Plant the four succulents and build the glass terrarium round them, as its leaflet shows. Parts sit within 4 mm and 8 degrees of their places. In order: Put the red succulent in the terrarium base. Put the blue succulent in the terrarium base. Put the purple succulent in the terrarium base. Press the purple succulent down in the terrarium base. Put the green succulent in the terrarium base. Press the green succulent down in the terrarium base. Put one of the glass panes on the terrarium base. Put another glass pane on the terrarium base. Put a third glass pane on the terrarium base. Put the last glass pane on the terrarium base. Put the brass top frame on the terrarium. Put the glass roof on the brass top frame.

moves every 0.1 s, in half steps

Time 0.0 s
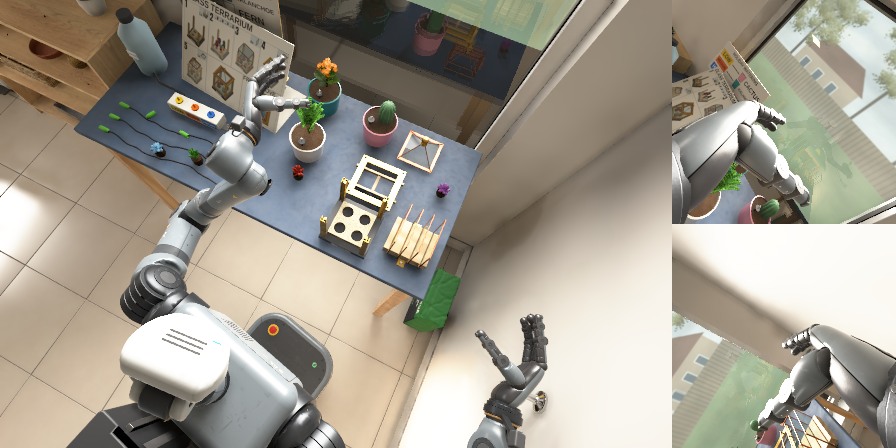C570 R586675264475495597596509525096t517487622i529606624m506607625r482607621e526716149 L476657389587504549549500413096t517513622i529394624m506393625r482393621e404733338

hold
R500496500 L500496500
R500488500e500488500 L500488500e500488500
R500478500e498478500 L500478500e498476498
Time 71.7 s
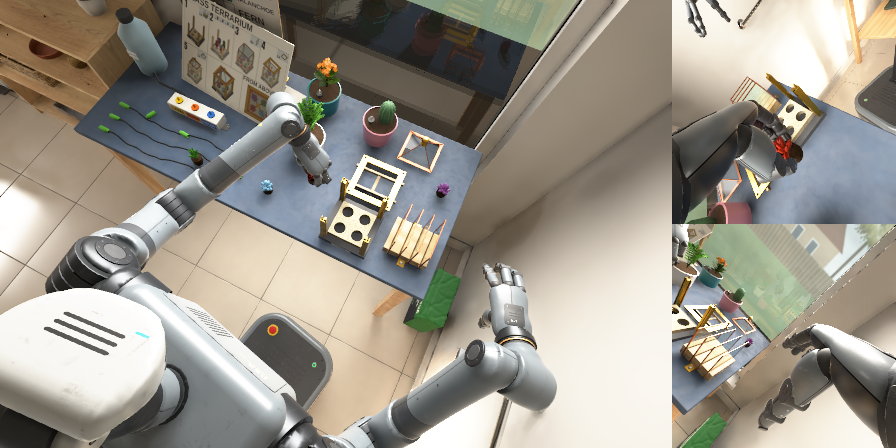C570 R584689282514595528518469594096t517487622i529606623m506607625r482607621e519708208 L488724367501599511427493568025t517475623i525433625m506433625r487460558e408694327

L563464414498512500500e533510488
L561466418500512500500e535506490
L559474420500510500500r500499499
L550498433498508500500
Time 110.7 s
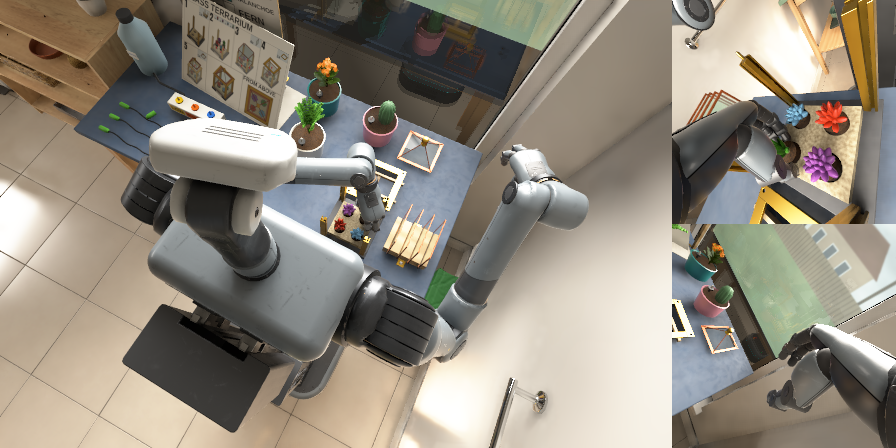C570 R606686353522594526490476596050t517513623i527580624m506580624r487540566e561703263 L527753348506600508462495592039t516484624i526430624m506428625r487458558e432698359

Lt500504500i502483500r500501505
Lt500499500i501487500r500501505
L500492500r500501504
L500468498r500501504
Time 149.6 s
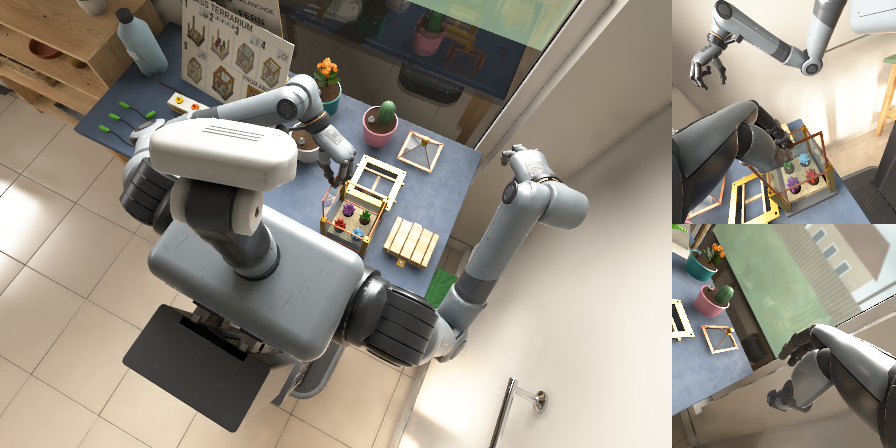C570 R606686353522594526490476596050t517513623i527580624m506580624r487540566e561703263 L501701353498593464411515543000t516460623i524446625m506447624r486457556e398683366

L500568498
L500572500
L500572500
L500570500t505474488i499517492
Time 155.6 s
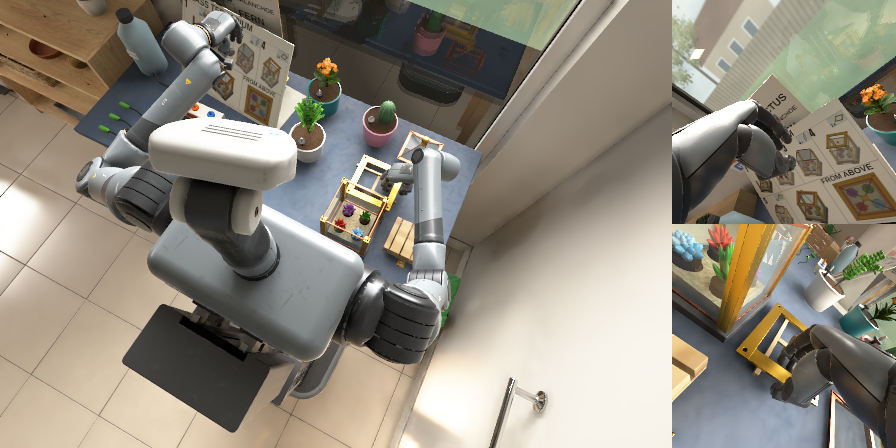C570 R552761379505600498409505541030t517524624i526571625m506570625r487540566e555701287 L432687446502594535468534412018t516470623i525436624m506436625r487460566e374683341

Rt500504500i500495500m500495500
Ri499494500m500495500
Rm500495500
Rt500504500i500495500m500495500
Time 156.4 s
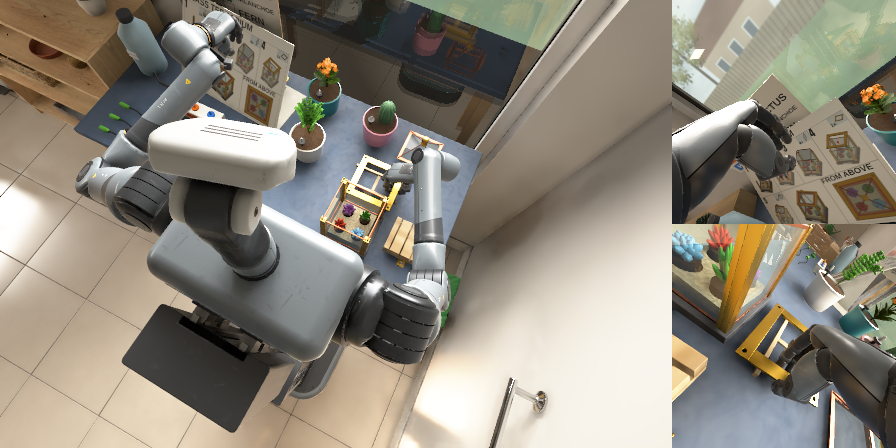C570 R552761379505600498409505541017t517529624i525563626m506563624r487540566e555701287 L432687446502594535468534412018t516470623i525436624m506436625r487460566e374683341

Rt503528489i499487494m500486494
Ri499486494r500500497
Rt503527490i499485495m500486495r500500497
hold
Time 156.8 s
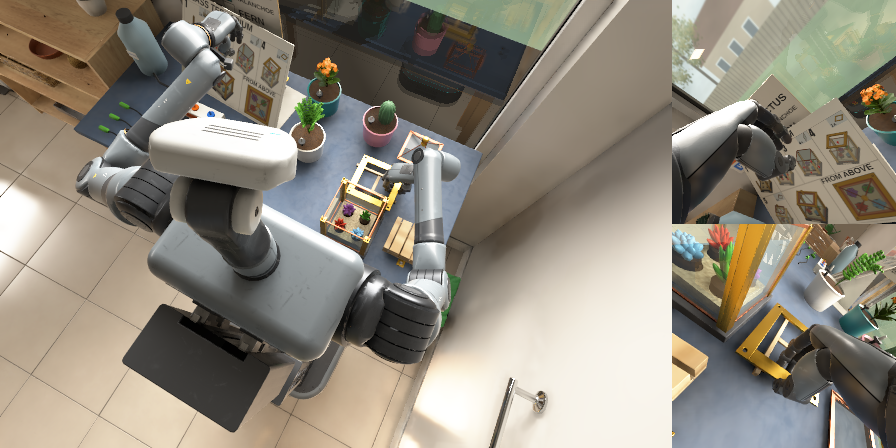C570 R552761379505600498409505541015t516531623i525562624m506562624r487540562e556701287 L432687446502594535468534412018t516470623i525436624m506436625r487460566e374683341

R500496500r500500497
R500476500
R500456500t504528489r500500497
R500452500
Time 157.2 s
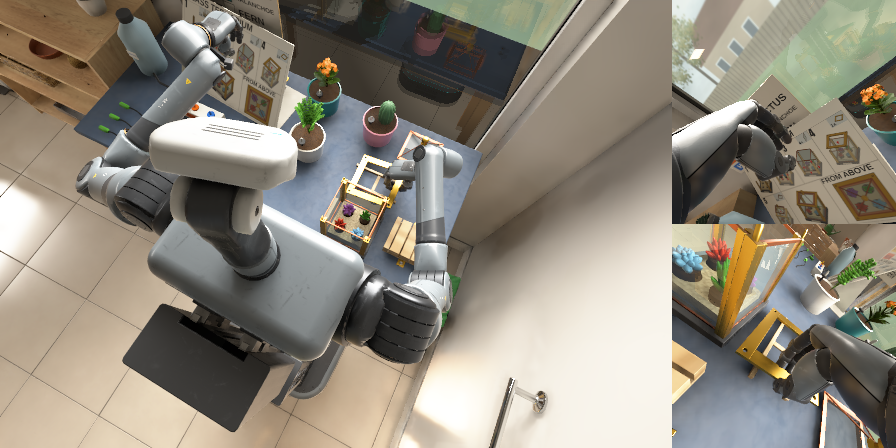C570 R552755379506600498409506541015t516532623i525563625m506563625r487540559e556701286 L432687446502594535468534412018t516470623i525436624m506436625r487460566e374683341

R500458498
R500474500t504525490i499484494m500485492r500501499
hold
R500498500
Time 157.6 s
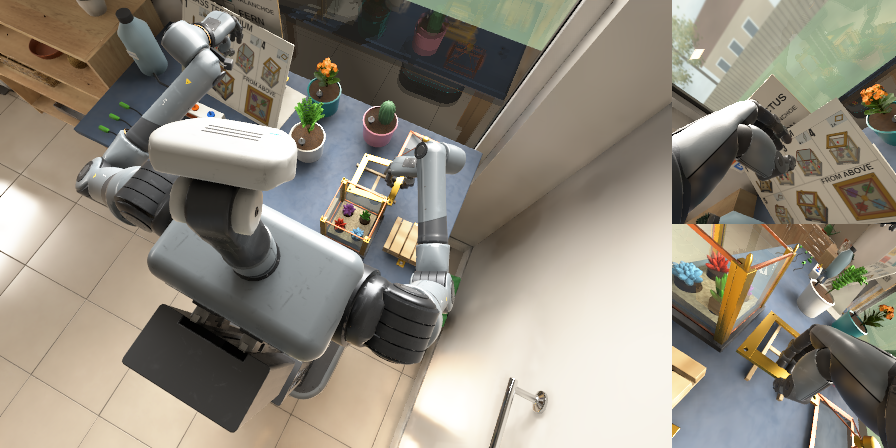C570 R552751379506600498409506542015t516532623i525563625m506564625r487541558e557701286 L432687446502594535468534412018t516470623i525436624m506436625r487460566e374683341

Rm500484492r500501499
R498494500
R498472500
R500446500
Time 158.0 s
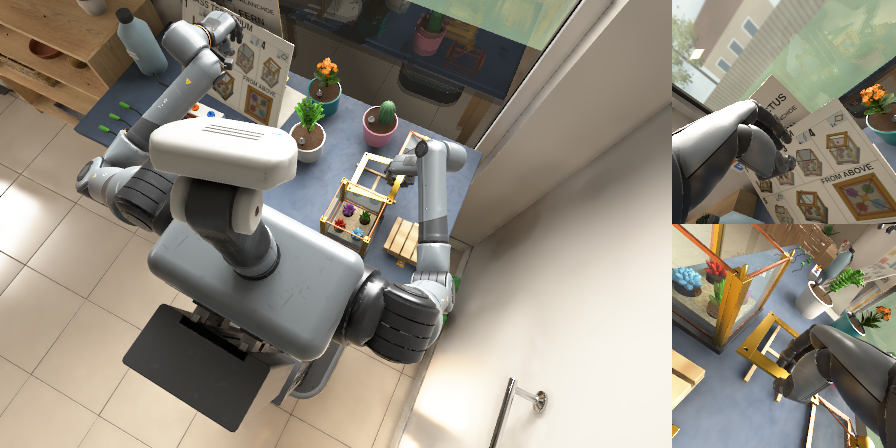C570 R552747379506600498409506542015t516532623i525563625m506564625r487542557e557701286 L432687446502594535468534412018t516470623i525436624m506436625r487460566e374683341

R500418500
R500398500e511492511
R500386500e511488517
R496386496e513486519
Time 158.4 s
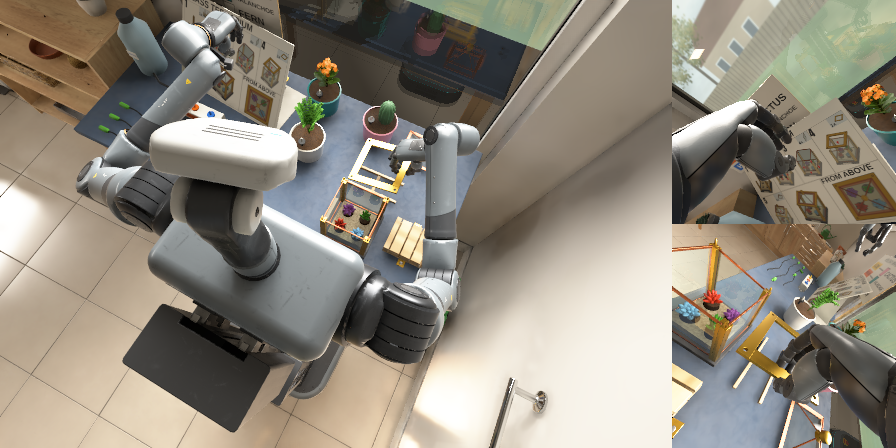C570 R552725379506600498409506542015t516532623i525563625m506564625r487542557e560699287 L432687446502594535468534412018t516470623i525436624m506436625r487460566e374683341

R493400484500500504500e518486507
R484422467502500506500e527490482
R472454440505500510500e519506449 L500498498
R460480414505500512500e514516413
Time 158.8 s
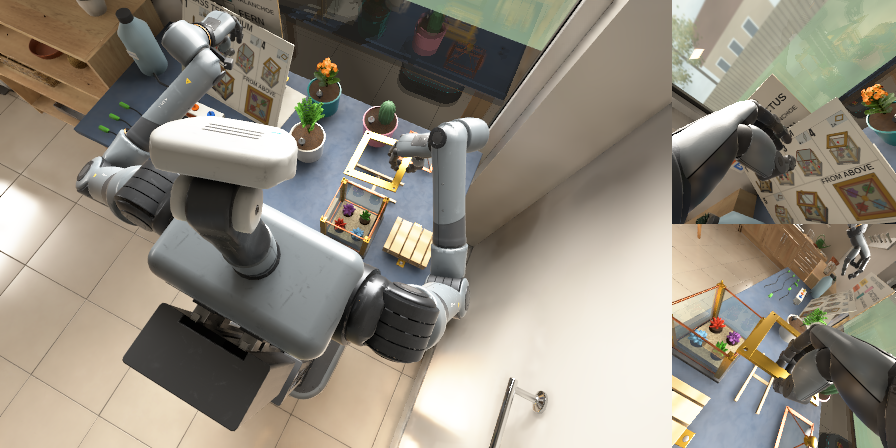C570 R547712369502600501409501542015t516532623i525564625m506564625r487542557e564698283 L432687446502594535468534412018t516470623i525436624m506436625r487460566e374683341

R451500399507502514500e499524392
R447508395507502516500e476528385
R449514397507502516500e461526386
R454518407507502514500e455518391
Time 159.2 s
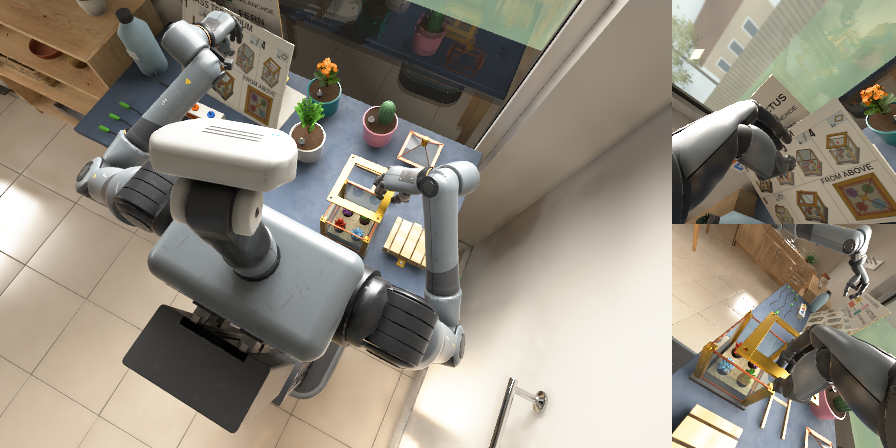C570 R537714348493600507410491543015t516532623i525563625m506564625r487542557e561703259 L432687446502594535468534412018t516470623i525436624m506436625r487460566e374683341

R465522430505502512500
R477520455503500508500
R489512479
hold
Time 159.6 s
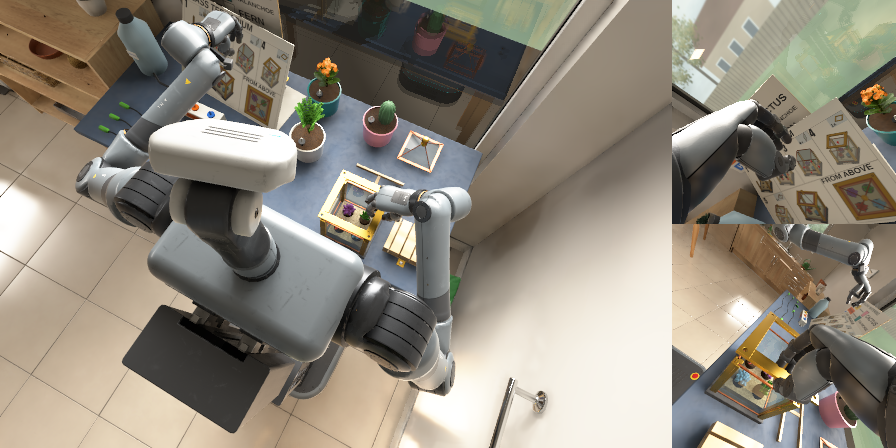C570 R532717339489599509411487543015t516532623i525563625m506563625r487542557e554704245 L432687446502594535468534412018t516470623i525436624m506436625r487460566e374683341

R500500500
R500500500500500502500
hold
hold
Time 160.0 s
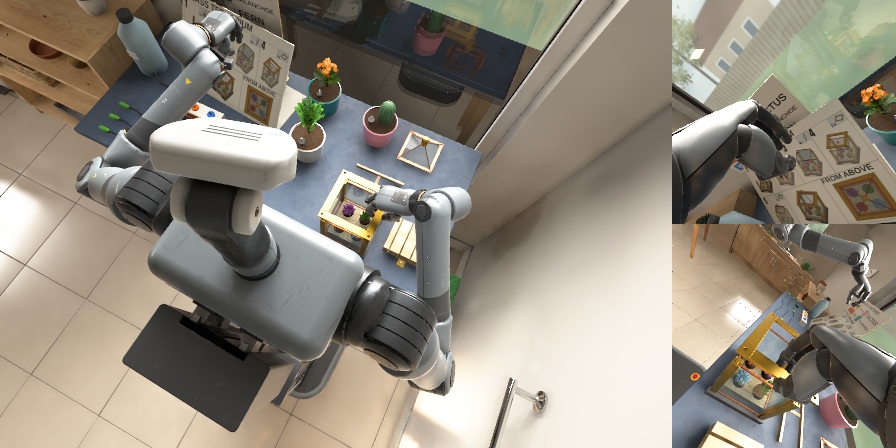C570 R532718339489599508411486543015t516532623i525563625m506563625r487542557e554704245 L432687446502594535468534412018t516470623i525436624m506436625r487460566e374683341

R500498500500500502500
R500498500t505524491i499483494r500501500
hold
R500506500502500506500
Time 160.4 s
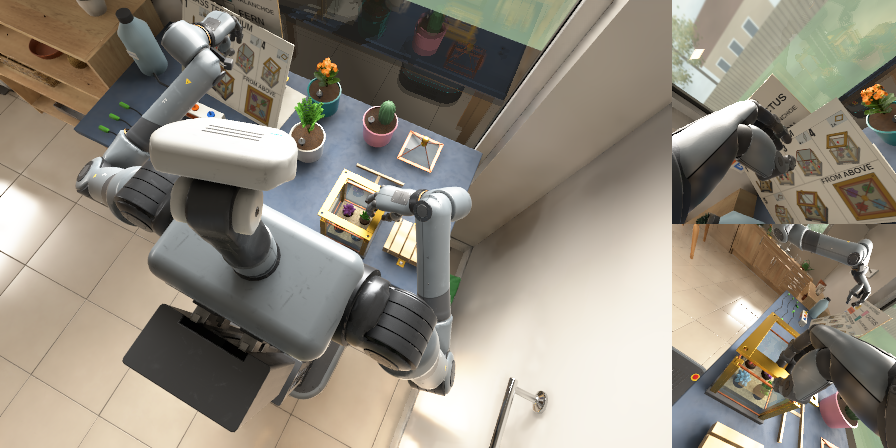C570 R532718340488599508411486543015t517532623i525564625m506563625r486543557e554704245 L432687446502594535468534412018t516470623i525436624m506436625r487460566e374683341

R500514500503500512500
R500518498503500512500
R500516498503500508500
R500512500
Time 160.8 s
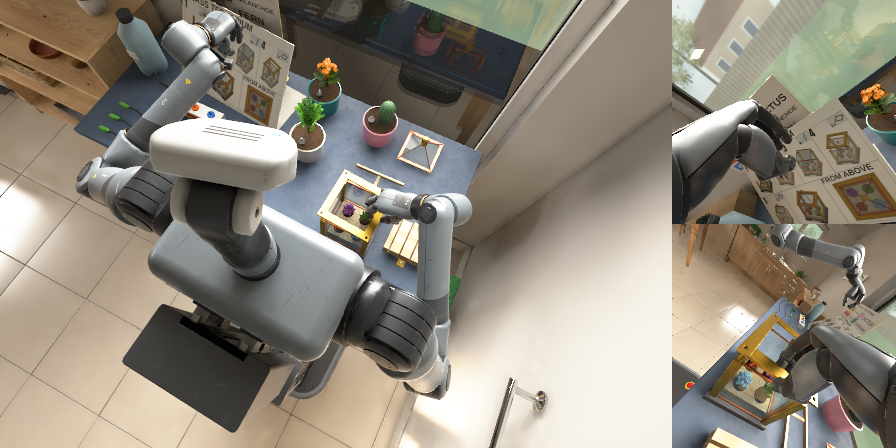C570 R532722339482598510412479543015t518532623i525564625m506563625r486543557e552705244 L432687446502594535468534412018t516470623i525436624m506436625r487460566e374683341

R500508500
R500508500
R500508500
hold
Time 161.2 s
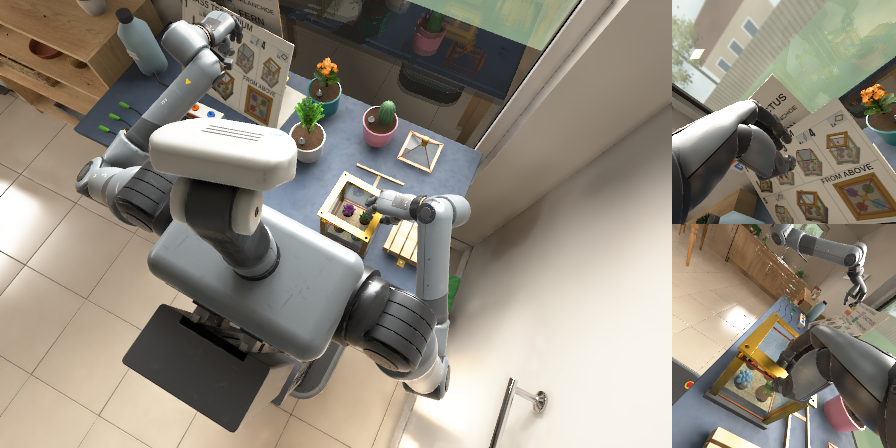C570 R532724340482598510412479543015t518532623i525564625m506563625r486543557e552705243 L432687446502594535468534412018t516470623i525436624m506436625r487460566e374683341

R500504498
hold
Rt502524491
hold
hold
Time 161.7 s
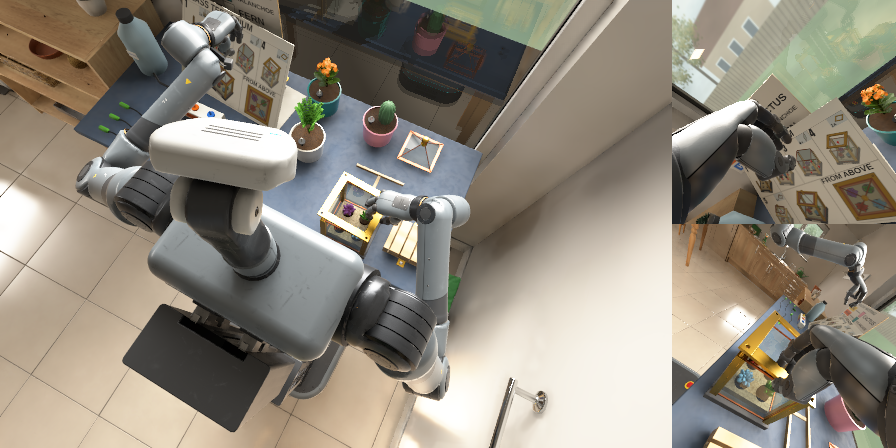C570 R532724340482598510412479543015t517532623i525564625m506563625r486543557e552705243 L432687446502594535468534412018t516470623i525436624m506436625r487460566e374683341

R500484500
R500470500
R500474500
R500488500
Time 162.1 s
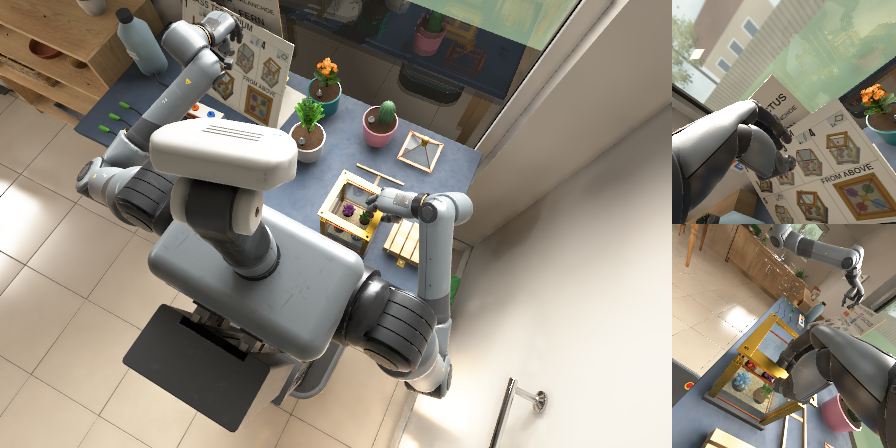C570 R532720340482598510412480543015t517532623i525563625m506563625r486543557e553705244 L432687446502594535468534412018t516470623i525436624m506436625r487460566e374683341

hold
hold
hold
R500500500502498502500
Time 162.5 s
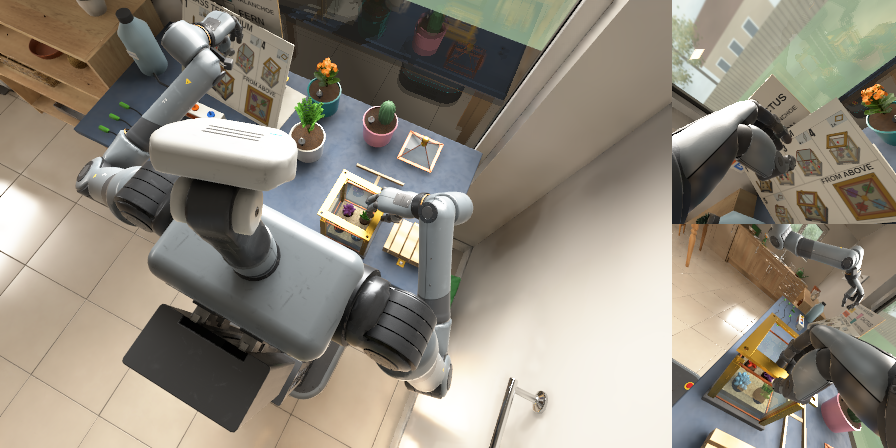C570 R532720340482598510412479543015t517532623i525563625m506563625r486543557e553705244 L432687446502594535468534412018t516470623i525436624m506436625r487460566e374683341

R500504500504496502500
R500506500506496500500
R500506500504496500500
R500506498
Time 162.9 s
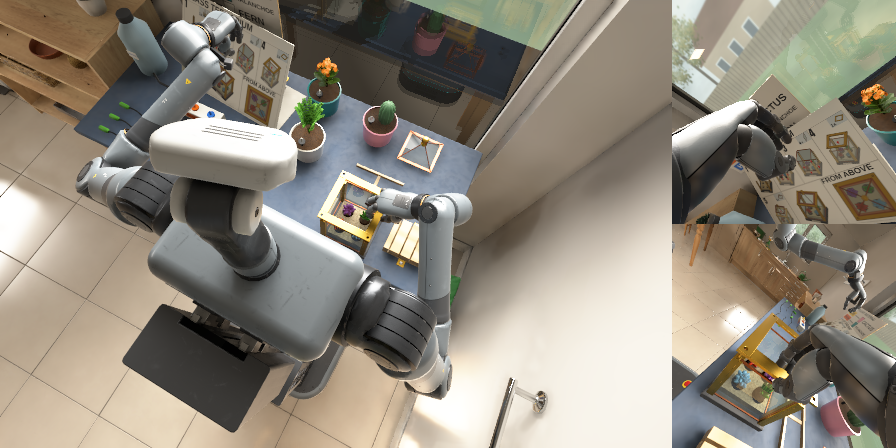C570 R532721340482598512411479540015t517532623i525563625m506563625r486543557e553704244 L432687446502594535468534412018t516470623i525436624m506436625r487460566e374683341

R500506498
R500506500
R500506500
R500506500
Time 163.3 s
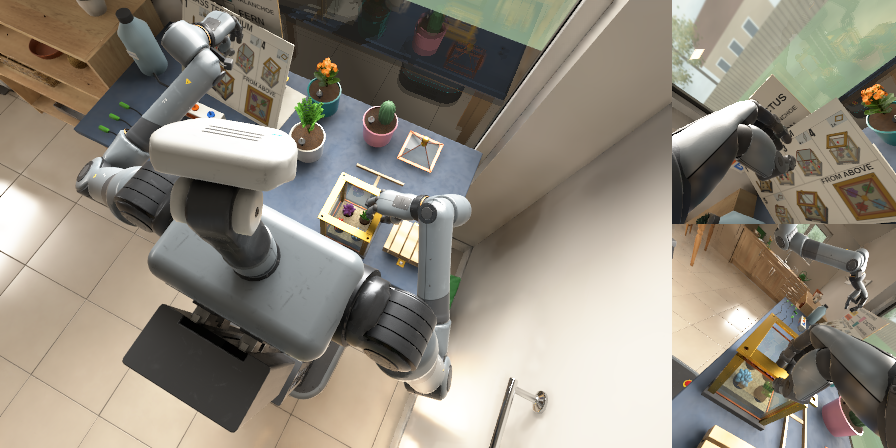C570 R532723340482598512411479540015t517532623i525563625m506563625r486543557e552704243 L432687446502594535468534412018t516470623i525436624m506436625r487460566e374683341

hold
R498502500
hold
hold
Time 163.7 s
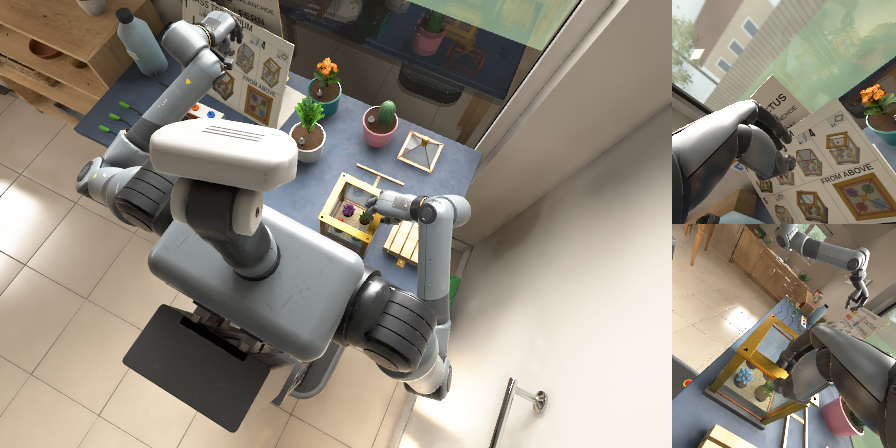C570 R532724340482598512411479540015t517532623i525563625m506563625r486543557e552704243 L432687446502594535468534412018t516470623i525436624m506436625r487460566e374683341

R500502500498502504500
R500506500496502504500
R500506502496500502500e495504508
R498502502498500500500
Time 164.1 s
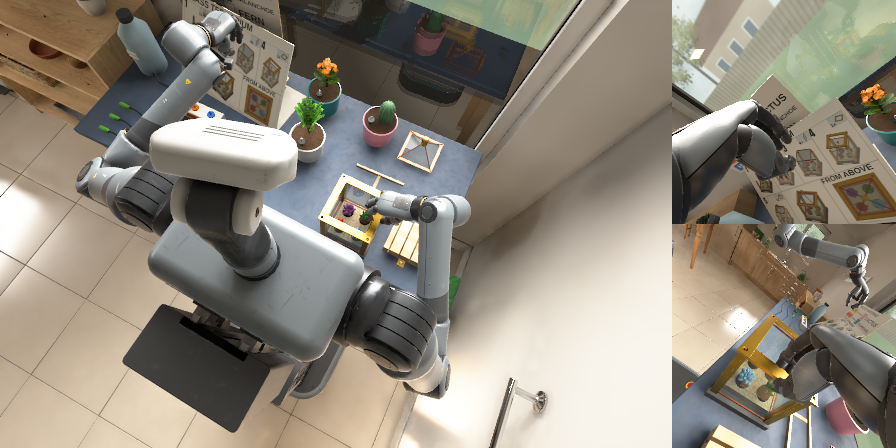C570 R532725340481598509411479541015t517531623i525563625m506563625r486543557e552705244 L432687446502594535468534412018t516470623i525436624m506436625r487460566e374683341

R498502500498500498500
R498502500498500496500
R498502502498500496500
R498500500500500496500
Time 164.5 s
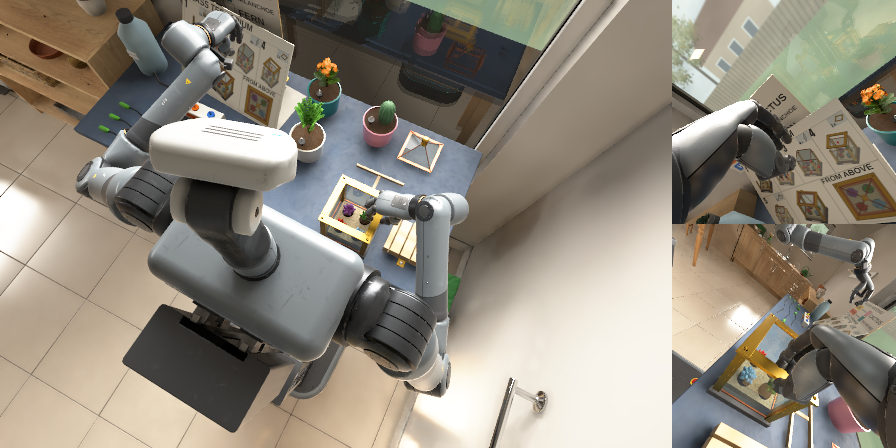C570 R532726340484598507411482541015t517531623i525563625m506563625r486543557e552705244 L432687446502594535468534412018t516470623i525436624m506436625r487460566e374683341

R500500500
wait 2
Rt501513496i499491497m500492496
R500498500t500501500i500499500m500499500
Rt500499500i500501500m500501500
Rt500499500i500502500m500502500
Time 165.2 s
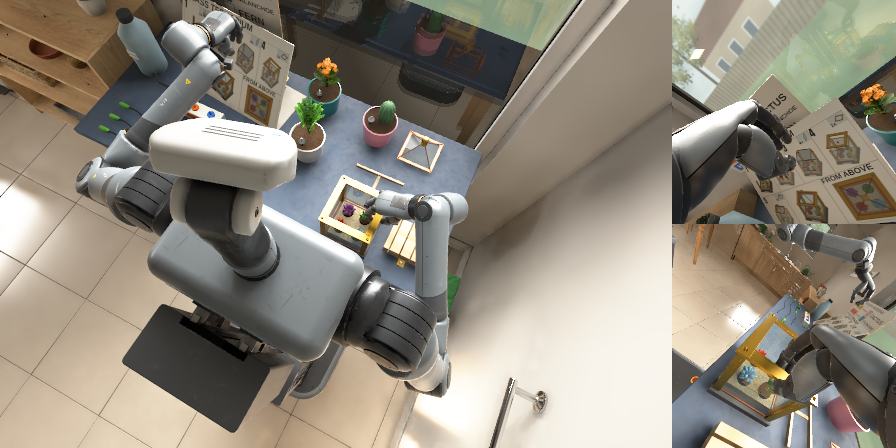C570 R532725340485599508410483541019t516529623i525565626m506564626r486543557e552705244 L432687446502594535468534412018t516470623i525436624m506436625r487460566e374683341

R500500500498500500500t500498500i500502500
Rt500498500i500503500m500503500
Rt500491500i501508500m500508500r500499504
Rt500491500i501508499m500508499r500498506
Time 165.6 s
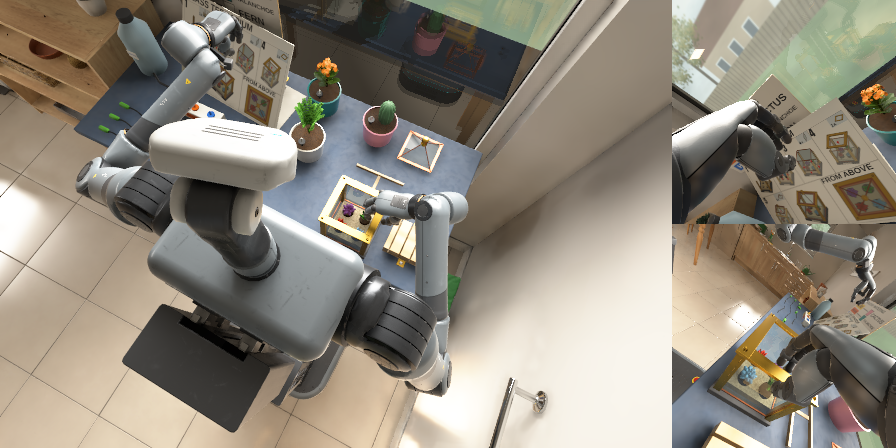C570 R532726340485599507410483541029t516524623i526570625m506570625r487542558e553705245 L432687446502594535468534412018t516470623i525436624m506436625r487460566e374683341

Rt500494500i501505499r500497507
Rr500499505
R502492500r500500504 L510500497t500505500i500495500m500495500
R508470503502502500500 L532504492500506500500t500511500i501490500m500489500
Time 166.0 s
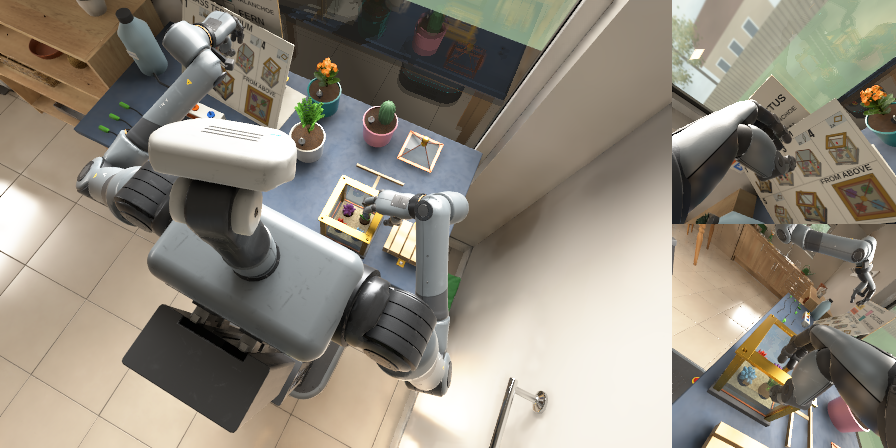C570 R532724340485599507411483541036t516520623i526573624m506574624r487540565e553705245 L434687446502594535467534412022t516472623i525434624m506434625r487460566e374683341

R525452510504506500500r500500502 L561510486502512498500t500516500i501485500m500484500
R551448521506512498500 L593516480504518498500t500514500i501486500m500486500
R580454531508520495500 L617520474506522498500i501491500
R605462539512528493500 L628522472506524498500
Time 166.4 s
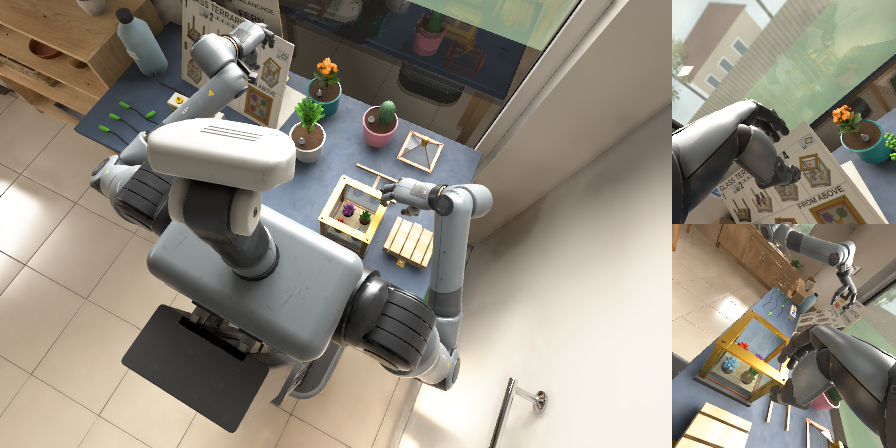C570 R545714345488598514416483551036t516520623i526573624m506574624r487540567e557704248 L455691441509592537456537418052t516487623i527419624m506419625r487460566e379686344

R617466542513532491500e518496523 L632522469506526496500
R621466542515534489500 L632522469506526496500
R621464540513538489500 L630524469504526496500
R621460538513540489500 L630526469504526496500
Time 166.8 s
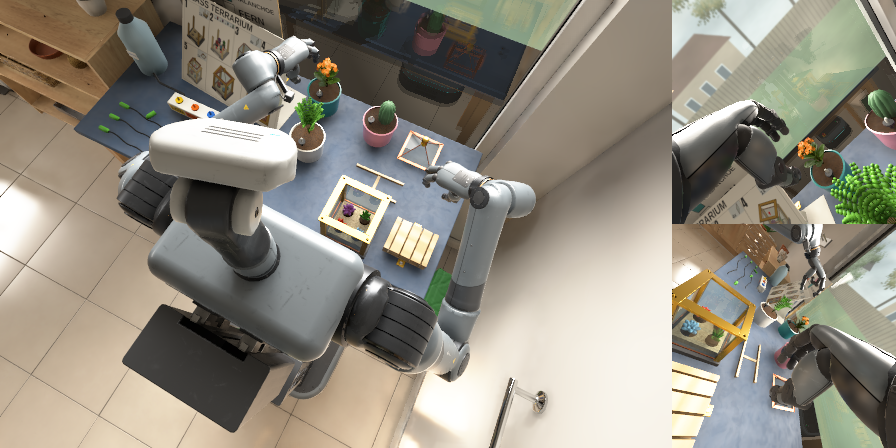C570 R572706355500597525431482570036t516520623i526573624m506574624r487540567e561702253 L484695434519591538442541429054t516488623i527418624m506418625r487460566e390692351

R620454530512546493500 L630526469502526496500
R619446518510554497500 L630526471502524496500
R613440505508560497500e509494515 L630528471502524496500e570510531
R593438488508562497500 L628534472500526498500
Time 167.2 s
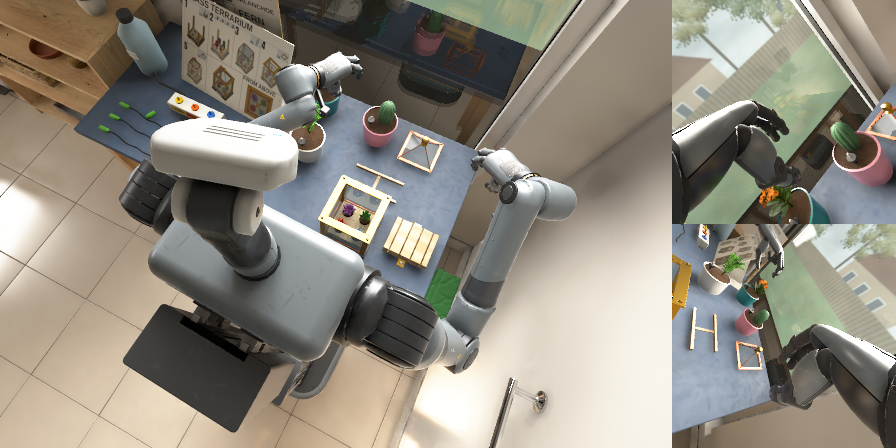C570 R597694357513595529463478590036t516520623i526573624m506574624r487540567e566700257 L513701428527590535432543441054t516488623i527418624m506418625r487460566e405695357

R567442478506558498500 L624538472500526498500
R541456477504544498500 L624540472498524498500
R523472484502528498500 L625542474496524496500
R510488493502514498500 L625544476496524496500
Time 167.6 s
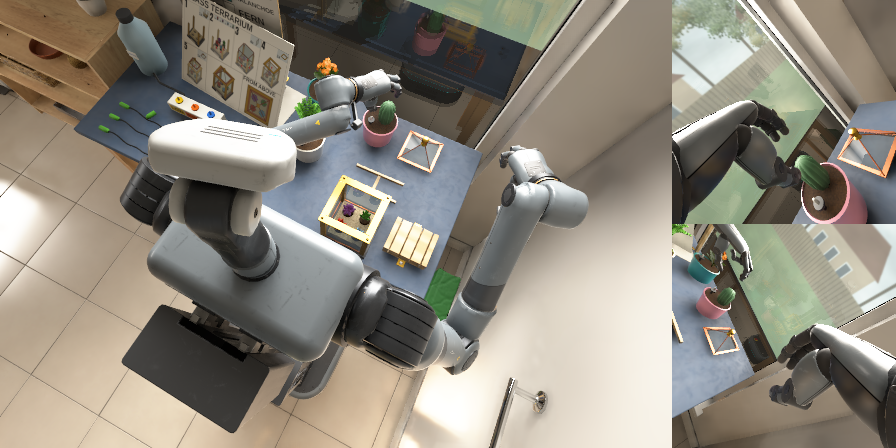C570 R606685353522594526490475596036t516520623i526573624m506574624r487540567e566700257 L540710422534590527422543454054t516488623i527418624m506418625r487460566e423695362

L623550478496522498500
L617560478494522498500
L609568479494520496500
L595570482494518496500
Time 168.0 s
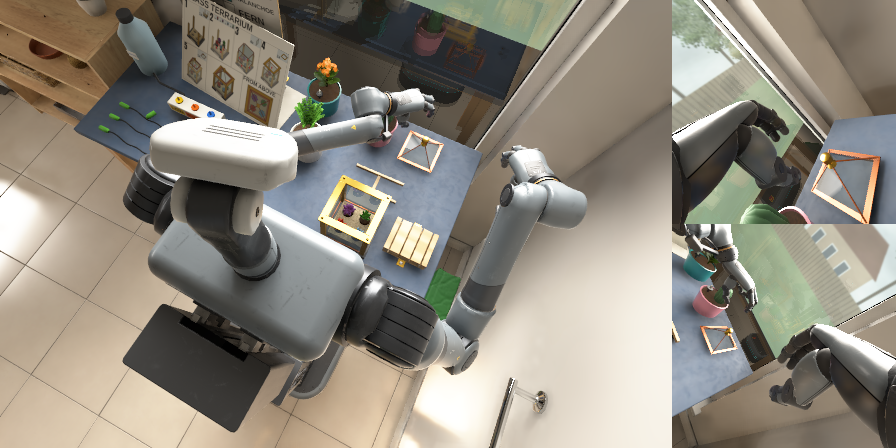C570 R606685353522594526490475596036t516520623i526573624m506574624r487540567e565700257 L566723416539591517416542466054t516488623i527418624m506418625r487460566e443691365

L577566487496514496500
L550554493498508498500
L526538496498504498500
hold
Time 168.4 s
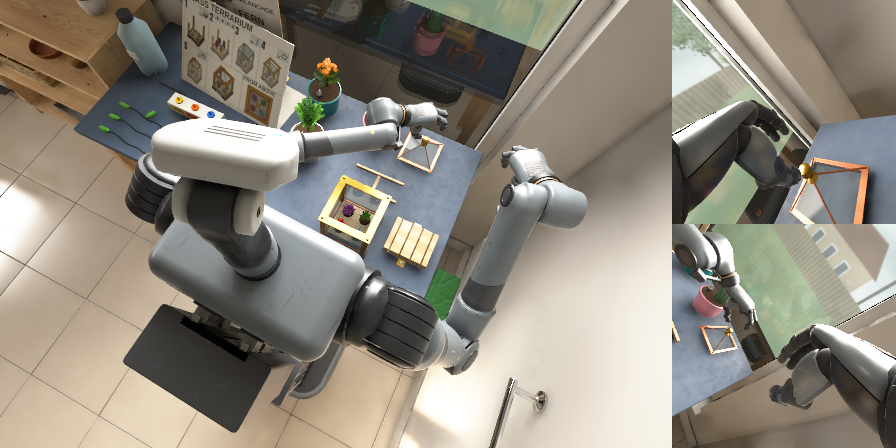C570 R606686353522594526490475596036t516520623i526573624m506574624r487540567e565700257 L576734413541590513415543470054t516488623i527418624m506418625r487460566e456687364

L498504502
hold
hold
hold
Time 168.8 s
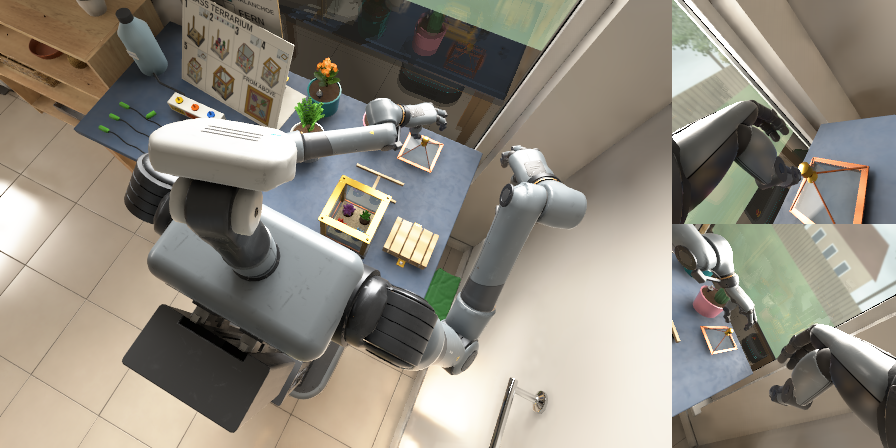C570 R606685353522594526490475596036t516520623i526573624m506574624r487540567e565700257 L576734414541590513415543470054t516488623i527418624m506418625r487460566e456687364

L498516500t500497500i500502500m500502500
L498532500t500494500i500505500m500505500
L498546500
L498550500t500495500i500505500m500505500
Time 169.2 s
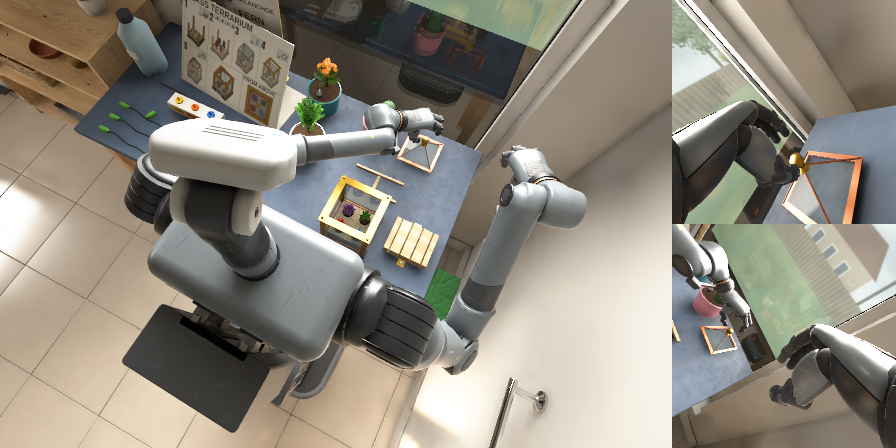C570 R606685353522594526490475596036t516520623i526573624m506574624r487540567e565700257 L575741414541590513415543470045t516483623i526422625m506422625r487460566e458687362

L500544500t500496500i500505500m500505500
L500530500i500505500m500505500
L500514498t500497500i500505500m500505500
Lt500497500i500504500m500505500
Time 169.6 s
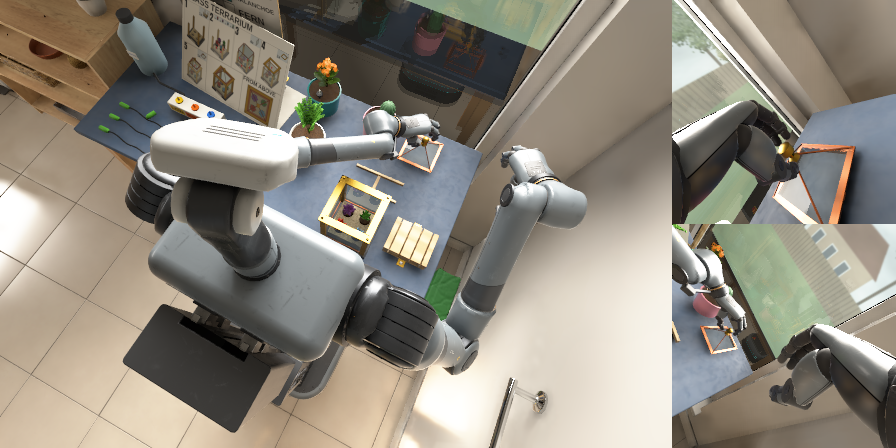C570 R606685353522594526490475596036t516520623i526573624m506574624r487540567e565700257 L576747413541590513415543470035t516480623i526428625m506428625r487460566e461686361

Lt500496500i500504500m500505500
Lt500496500i500504500m500505500
Lt500496500i500504500m500505500
Lt500496500i500504500m500505500
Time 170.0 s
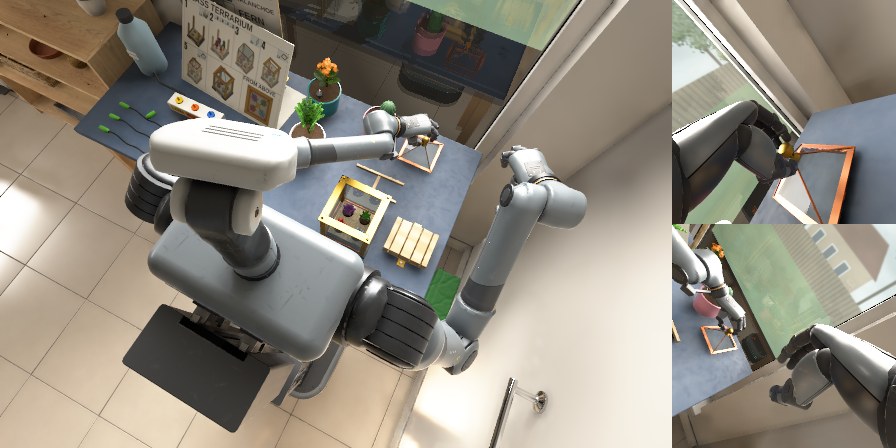C570 R606685353522594526490475596036t516520623i526573624m506574624r487540567e565700257 L576747413541590513415543470027t516476623i525432625m506434625r487460566e461686361

Lt500496500i500504500m500505500
Lt500496500i500505500m500501500
Lt500496500i500499500
Lt500496500i500499500
Lt501496499i500503499m500504499
Lt502487496i499509498m500509497r500500498
Lt502479493i499513497m500513495r500500497
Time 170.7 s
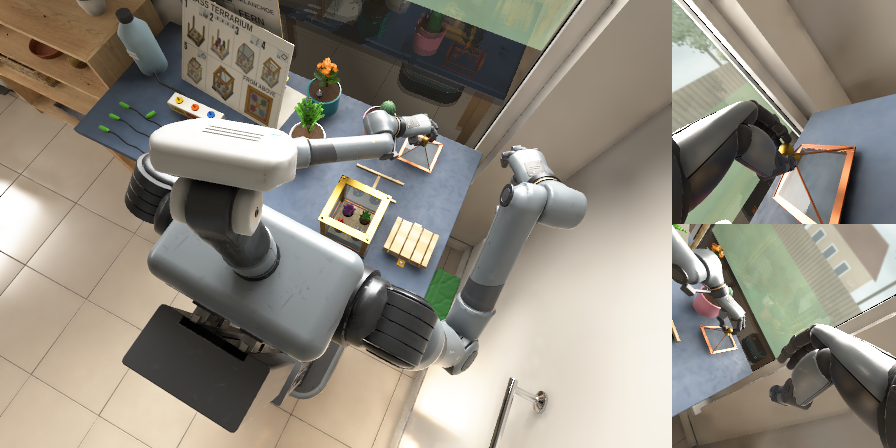C570 R606685353522594526490475596036t516520623i526573624m506574624r487540567e565700257 L576747413541590513415543470017t517470623i525436624m506438625r487460566e461686361

Lt503476491i499513496m500512494
L498496500t503475491i499513496m500513495r500500497
L496476496500502500500i499513496r500500497
L491450491500506500500t503475490i499514495m500513494
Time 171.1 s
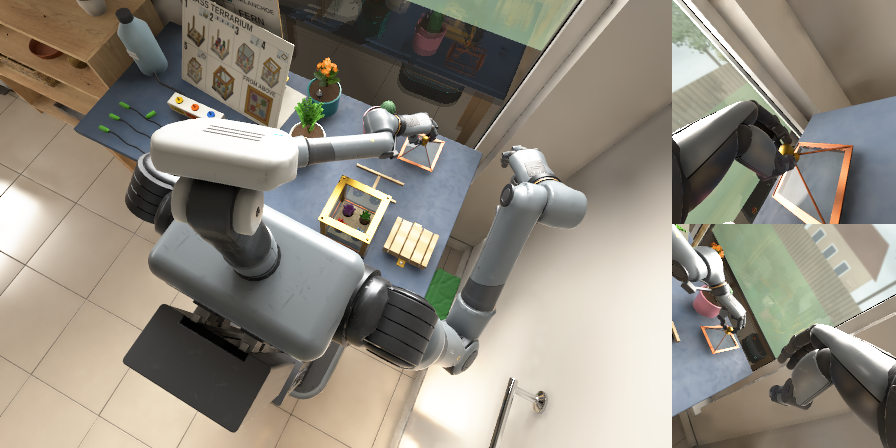C570 R606686353522594526490475596036t516520623i526573624m506574624r487540567e565700257 L575744413541590513414543471015t517470623i525438624m506440624r487460562e459687361

L478426477500518500500t503473489r500500497
L461414460500530500500
L448414445500538500500r500499497e403436584
L442420436500544500500e411408584
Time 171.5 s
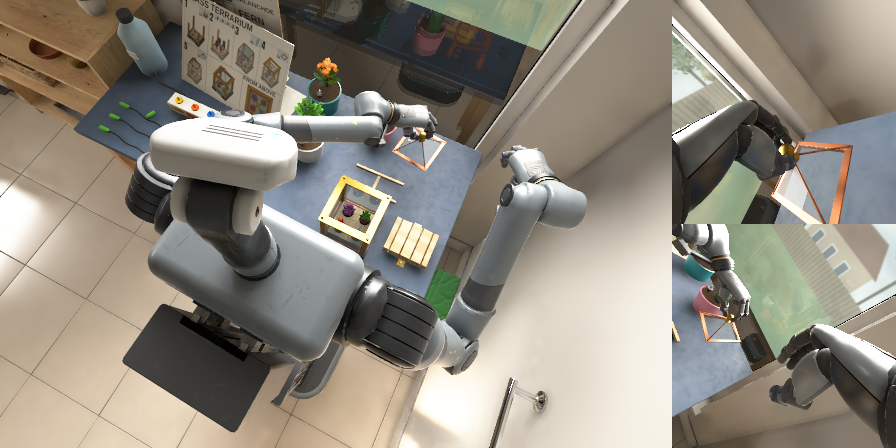C570 R606685353522594527490475596036t516520623i526573624m506574624r487540567e565700257 L566726403543590505410543492014t516470623i525438624m506440624r487459559e442681374

R500500498 L438424434498546500500e425394573
L440424434496546500500r500499498e437402554
L441422432498546502500
L443422428498548502500
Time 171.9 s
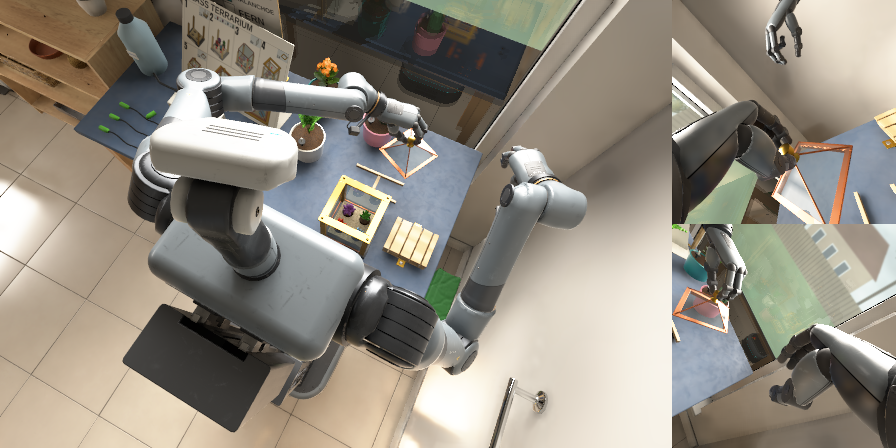C570 R606686353522594527490475596036t516520623i526573624m506574624r487540567e565700257 L553710389542590491412543522014t516470623i525438624m506440624r487458557e427663386

L439430426498552500500
L435442422496554500500
L431460418498558502500
L428476414498560502500e484504497
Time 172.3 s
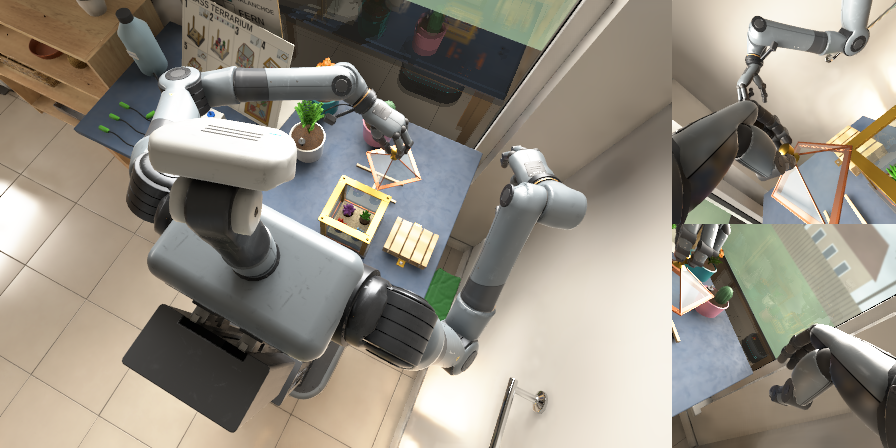C570 R606685353522594527490475596036t516520623i526573624m506574624r487540567e565700257 L538700372535591475428542555014t516470623i525438624m506440624r486458556e419662385

L428488413498560500500e488504497
L428492413498560500500e494506496
L428496414498560502500e502506498
L435500422498554502500e506504500
